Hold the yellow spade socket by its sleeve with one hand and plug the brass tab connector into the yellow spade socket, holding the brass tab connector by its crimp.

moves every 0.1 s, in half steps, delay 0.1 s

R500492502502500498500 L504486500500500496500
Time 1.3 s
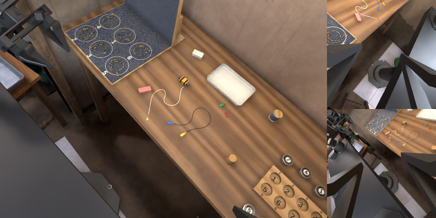C563 R523591254463556574593529525066 L443618343565567465463487408066

R500494508502494494500 L506486498504504496500
R499496516501486488493 L508488496508510494492
R492504534501470476500 L510494493518520493500
R485512549500454466495 L513500491528530491493
R477522565500438456500 L515508489539540490500
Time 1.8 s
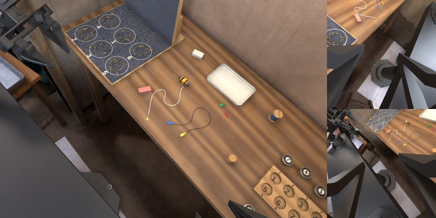C563 R522593257459560568591520537054 L443619343563569465456495410051

R472530575501430450494 L517512489543546488494
R470536585503426448500 L517514489545548488500
R467540588507424446494 L518514491545548488493
R467546592509424446500 L518512491545548490500
R465548594511424446494 L518514491545550490494
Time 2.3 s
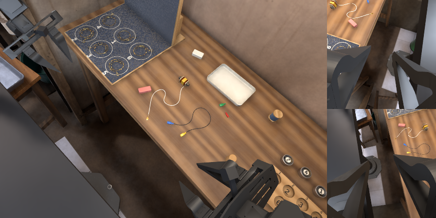C563 R515602272453576545562493578042 L445624341556576468430523432038

R465552596513424447500 L518512493543550490500
R465554598515424447494 L518514495543552490493
R467558598517424447500 L518512497543552490500
R469562599519424449494 L518512497543552490494
R469566597521424449500 L520510497543552490500
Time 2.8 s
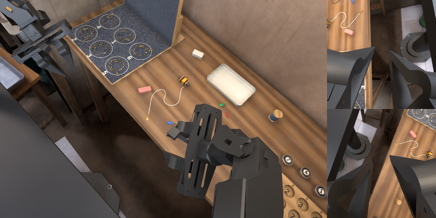C563 R508615290463588528507473596024 L447630341549583473414542470019

R469570597521424451496 L520510497543552490497
R469570595521424451500 L520510497540552492500
R471570595521424451500 L520510499540552492500
R473570591521422451500 L520510499540554492500
R475568587520422453500 L522510499540554492500
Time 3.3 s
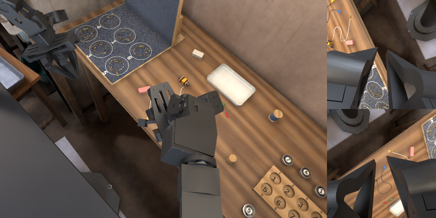C563 R502632307480595522447470579020 L450635341544588480413547516016

R478568581518422453500 L522510497540554494500
R480566577518422453500 L522510497540554494500
R482562569516422455500 L522508497538554494500
R485556561514424457500 L522508497538552494500
R489544550512434463500 L522504499532544496500
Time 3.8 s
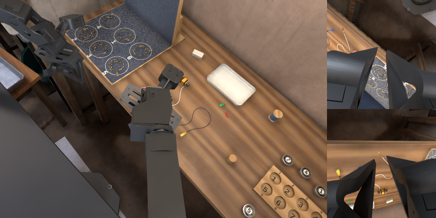C563 R499648319497597524407489535020 L452639341540591489428538558016

R492528536512450471500 L520500499524534497500
R495512526509468480500 L516496499516524497500
hold
hold
hold
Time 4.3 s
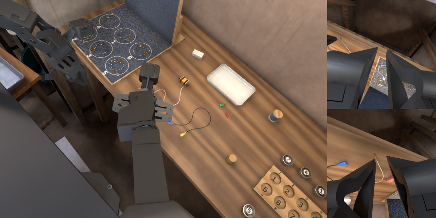C563 R498654322504596527401501513020 L453641341538592494438530573016

R501488514
R511498521506500500500
R521508529
R526516535506502502500
R526516537
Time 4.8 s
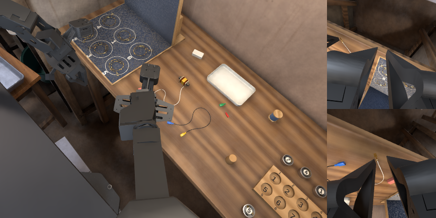C563 R500657324504596527401501512020 L453641341538592494438530573016

R518512531
R509506526
R503498520
hold
hold
R503496516504500500480
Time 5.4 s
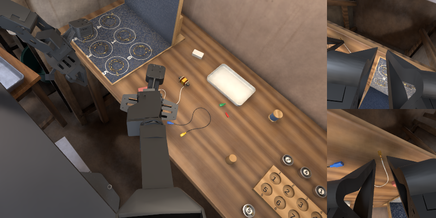C563 R502660326504596527401500513021 L454641341538592494438530573016

hold
hold
R489496511504498500500
R490494507
R486476501506502500500
R478456495506508498500
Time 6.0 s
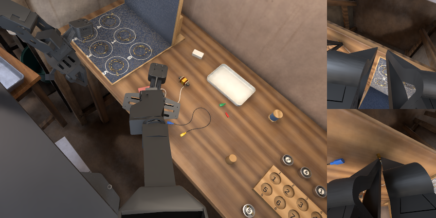C563 R503660328505596528401501514002 L454641341538592494439530573016

R466448492510520499500
R454444494514528497500
R448446497520534495500
R448458495520538493500
R450474491518540491500
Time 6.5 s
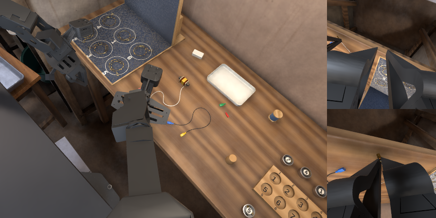C563 R496657324513595530407502536002 L454641341538592494439530573016

R453486488514542491500
R450488489514542491500
R450490493516542493500
R450500495516540493500
R452504498514536493500
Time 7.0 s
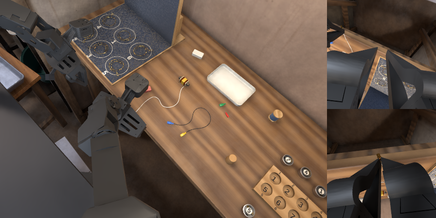C563 R486658321527591531423501564002 L454641341538592494439530573016

R462508502512528493500
R472510505508518494522
R484504507
hold
hold
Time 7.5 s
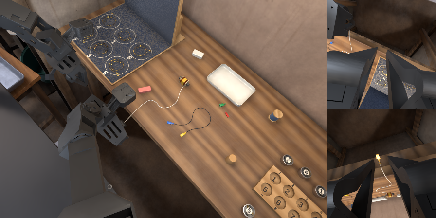C563 R481662320535589530433501574024 L454641341538592494439530573016

R497484510
R498468506506500502500
R500450496504498506500
R513430481503490516500
R532410468503482526500 L510486495
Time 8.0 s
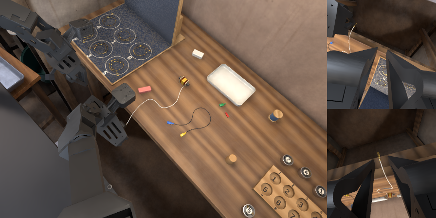C563 R481661318533590529431502572024 L454641341538592494439530573016

R556410455500478536500 L521490489500500498500
R573422444498476540500 L533494478500500500506
R581438436496474544500 L556504455502502504500
R584450432496472544500 L576514434504504506504
R582458430494474544500 L590524417506506508500
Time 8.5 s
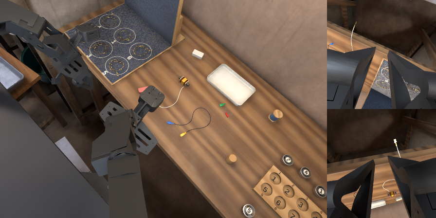C563 R495651306504596526418488556024 L460644337535594494437528573026

R578464432494478540500 L599532409505508510500
R559468445496486534500 L599540411507508510500
R540472460499492524500 L592544419507508512500
R519474479 L571540438505506510500
L550528457504504508503
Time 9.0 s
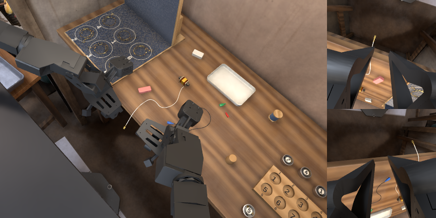C563 R507648295482596519415474547024 L477655321525597497439518577026

L531510478502502502500
hold
hold
hold
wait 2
L514474497503500488500
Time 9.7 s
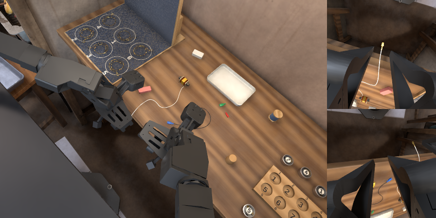C563 R507648294481596519416474547024 L479658318522598498439515578029

L518470499505498480500
L522478501511496473500
L524484501516496469500
L526496501520498465500
L524510501522498467500
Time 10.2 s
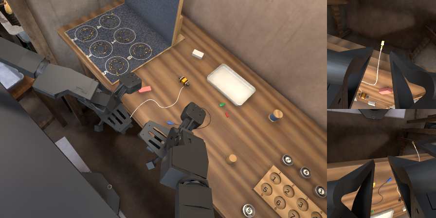C563 R507648294481596519416474547024 L481663320532594508437515577029

L520510501520500471500
L518504499515500477500
L512502499511502485500
hold
hold
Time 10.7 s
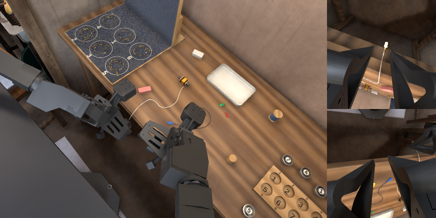C563 R507648294481596519416474547024 L484666320544588517438515577029

hold
R507484512504502498500 L504490496500502496471
R515488521504508494500 L504484496
R528488532503516490500 L510456497496504494500
R540490542501522486500 L518420497493508490500
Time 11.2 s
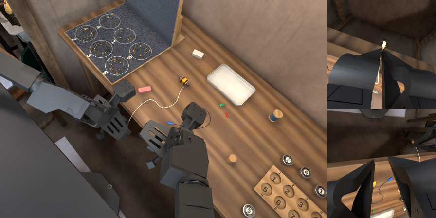C563 R508648295483597519417475550024 L484667321544588518439515578002

R547490551499526482500 L534376500487524485500
R551490555499528480500 L554330507481542481500
R551490557499530480500 L565314517479560475500
R551492557499528480500 L571316526478568467500
R547498553497528480500 L573324526480572457500
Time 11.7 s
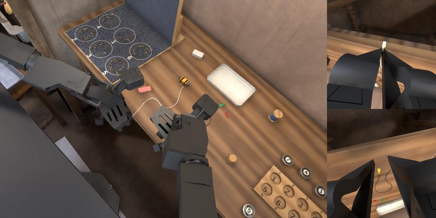C563 R517649303497598518426485566024 L489652321549587499464521591002

R544504548497528480500 L573334522483570449500
R536510542497528480500 L571348520489566443500
R528514538499526480500 L569362518493562438500
R521512529501520484500 L569372522500556432500
R513508521501514488500 L569380524504548426500
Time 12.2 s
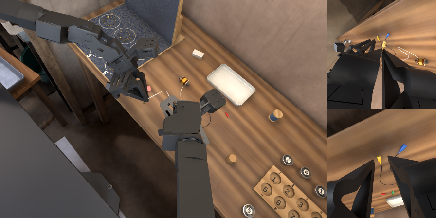C563 R525653310514598513442498582024 L502629326564567463528525593002

R507500516 L567390527508538424500
L563396525510530426500
L553404521507520438500
L541418516504510454500
L528438509499504472500
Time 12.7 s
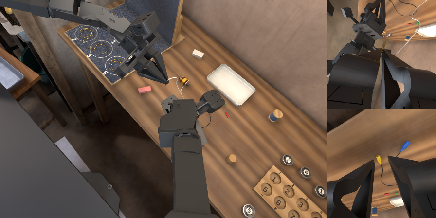C563 R526655310517598511445500583024 L512615330577540450555499584002

hold
hold
L506470504498498492500
hold
hold
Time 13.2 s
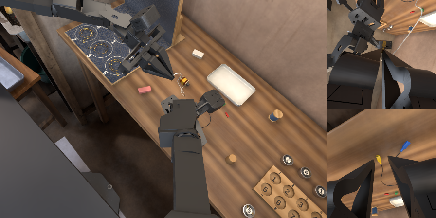C563 R526655310517598511445500583024 L514612331579536450555496583002

hold
R511494515
R521502517506498498500
R527510517
R531512518
R525512513
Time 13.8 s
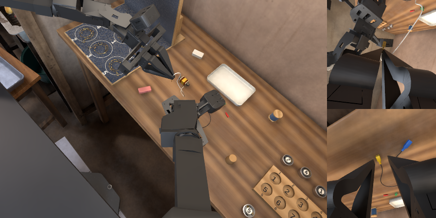C563 R528657311517598512444500583024 L514612331579536450555496584002

R515510511
R509502511
R506498508
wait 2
R502484506506500498500
R498474506
R496480504
R496490502504500500500
R496496502
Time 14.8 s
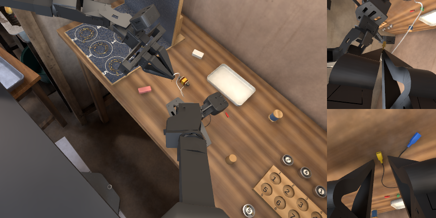C563 R530659312518598513444499583024 L514612331579536450555496584002

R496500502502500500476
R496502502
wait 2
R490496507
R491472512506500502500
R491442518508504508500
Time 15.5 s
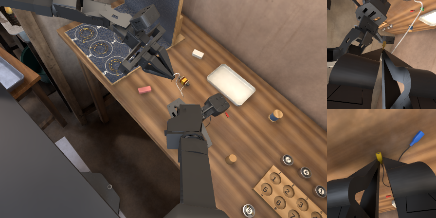C563 R531659311518598512445500583007 L514612331579536450555496584002

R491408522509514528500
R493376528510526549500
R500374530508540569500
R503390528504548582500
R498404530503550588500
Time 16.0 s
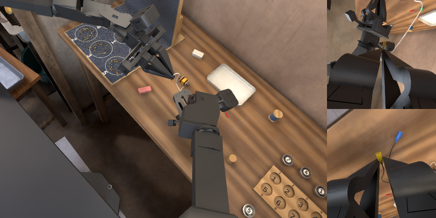C563 R528648313493599511459487590008 L514612331579536450555496584002

R492418532501550592500
R486424535503550592500
R484424537503552592500
R480428537503550592500
R478432539501550592500
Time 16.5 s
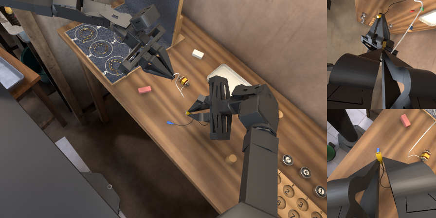C563 R527635318441578522507478597007 L514612331579536450555496584002

R474436547503550590500
R467444550502548584500
R461460548503536564500
R462472542502524542500
R468480528503512522500
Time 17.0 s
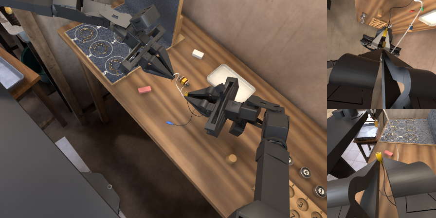C563 R521626326419539545545493589007 L514612331579536450555496584002

R477486517
hold
hold
hold
hold
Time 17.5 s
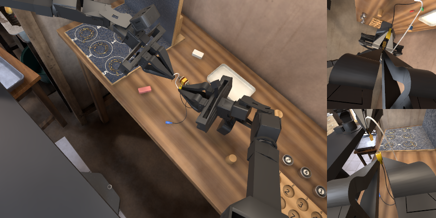C563 R518625329418533547549496587007 L514612331579536450555496584002

hold
hold
hold
hold
hold
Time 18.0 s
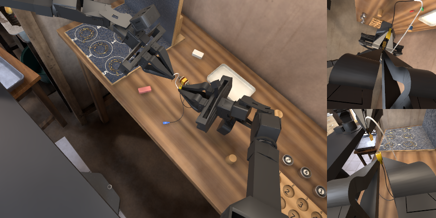C563 R518625329418533547549496587007 L514612331579536450555496584002

hold
hold
hold
hold
hold
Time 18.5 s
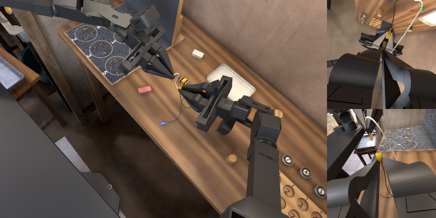C563 R518625329418533547549496587007 L514612331579536450555496584002

hold
hold
hold
hold
hold
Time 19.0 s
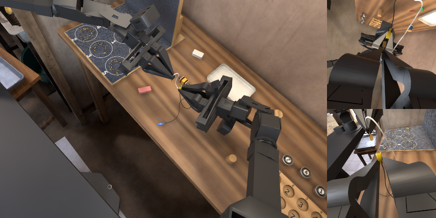C563 R518625329418533547549496587007 L514612331579536450555496584002

hold
hold
R492488504504500504500
R484486505506498506500
R474484507507498510500
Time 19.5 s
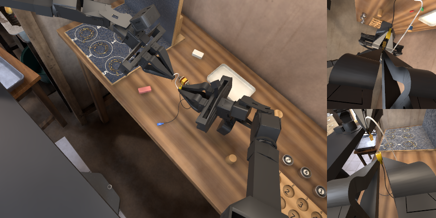C563 R518625329418533547549496587007 L514612331579536450555496584002

R466482508507496514500
R466484508507496514500
R470486508507498512500
R480488505
R488488503
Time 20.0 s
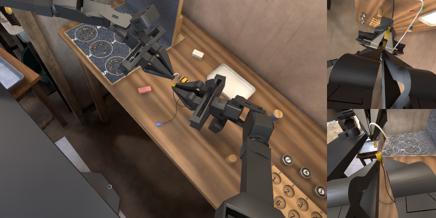C563 R513624330415525547548496588007 L514612331579536450555496584002

hold
R498488502502500502500
hold
hold
hold
